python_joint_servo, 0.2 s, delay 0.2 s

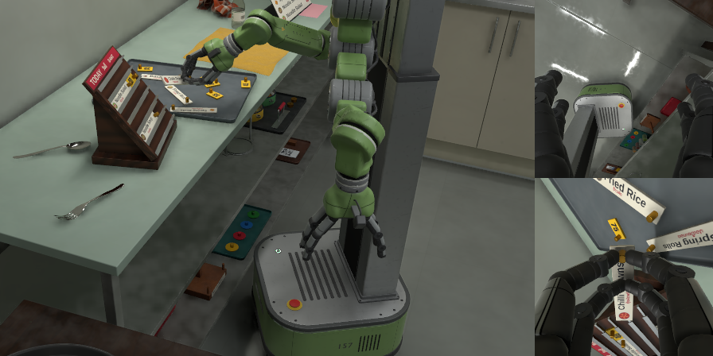R joints -17 -42 23 133 132 81 37, 421 -195 102, 75 -18 -63, -41 62 -67, 4, tips 19 -11 146, 18 9 146, -18 6 146, -18 -4 146. L joints 75 -21 81 53 121 147 -139, 185 583 90, 0 0 -100, 100 -8 0, 126, tips 18 74 147, 18 -74 147, -18 -74 147, -18 74 147. Torso joints 652. Base. Camera 549 1551 927, -17 -81 -56, -98 18 4
right.servo_j([-0.292, -0.742, 0.396, 2.317, 2.311, 1.410, 0.651])
right.gripper.move(0.004)
right.move_thumb(0.019, -0.011, 0.146)
right.move_index(0.018, 0.009, 0.146)
right.move_middle(-0.018, 0.006, 0.146)
right.move_ring(-0.018, -0.004, 0.146)
left.servo_j([1.304, -0.370, 1.409, 0.923, 2.107, 2.564, -2.418])
left.gripper.move(0.126)
left.move_thumb(0.018, 0.074, 0.147)
left.move_index(0.018, -0.074, 0.147)
left.move_middle(-0.018, -0.074, 0.147)
left.move_ring(-0.018, 0.074, 0.147)
torso.move(0.652)
base.move(0.000, 0.000, 0.000)

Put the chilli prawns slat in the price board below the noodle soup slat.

right.servo_j([-0.536, -0.769, 0.365, 2.259, 2.030, 1.367, 0.549])
right.gripper.move(0.000)
right.move_thumb(0.019, 0.009, 0.135)
right.move_index(0.018, -0.021, 0.128)
right.move_middle(-0.018, -0.024, 0.128)
right.move_ring(-0.018, 0.026, 0.126)
